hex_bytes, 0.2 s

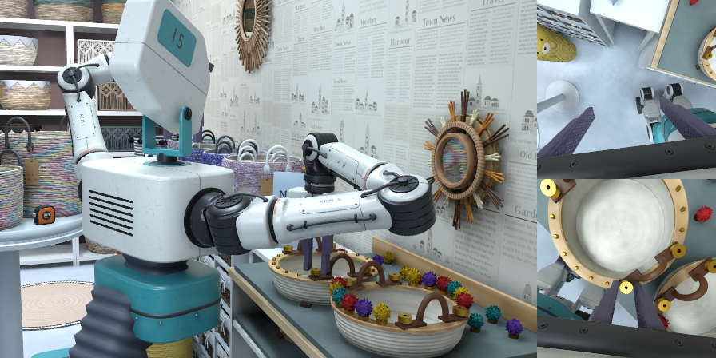R 111 365 1229, -1 100 0, 87 1 -50, 30. L -238 118 1625, 0 100 0, 70 0 -71, 128. Base. Camera 1274, 0 14 99, 100 -2 0

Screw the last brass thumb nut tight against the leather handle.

7FF7FF8007F2816680C34800800800800800800000800800800
